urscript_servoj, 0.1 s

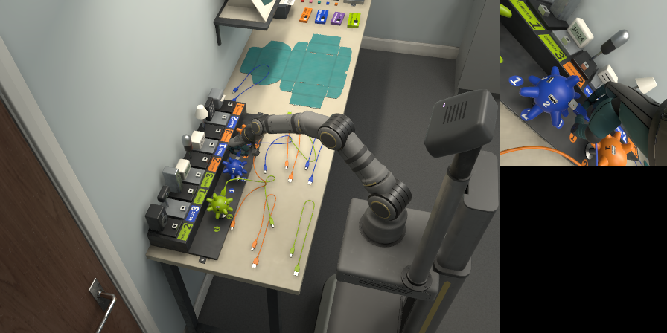R joints 24 44 2 78 18 24 -39, 612 -196 89, -1 -10 -99, 100 -1 -1, 6, tips 15 25 90, 15 50 91, 6 38 54. Torso joints 576. Base. Camera 135 948 1491, 23 -60 -77, -96 -28 -7
servoj([0.4239, 0.7626, 0.0392, 1.3611, 0.3193, 0.4159, -0.6859])
rq_move(236)
set_thumb([0.015, 0.025, 0.090])
set_index([0.015, 0.050, 0.091])
set_middle([0.006, 0.038, 0.054])
set_torso([0.576])
set_base([0.000, 0.000, 0.0000])

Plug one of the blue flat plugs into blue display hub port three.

servoj([0.1566, 0.7213, -0.2261, 1.4554, 0.1965, 0.2847, -0.4686])
rq_move(255)
set_thumb([0.015, 0.029, 0.089])
set_index([0.016, 0.045, 0.089])
set_middle([0.006, 0.038, 0.053])
set_base([0.000, 0.000, 0.0001])
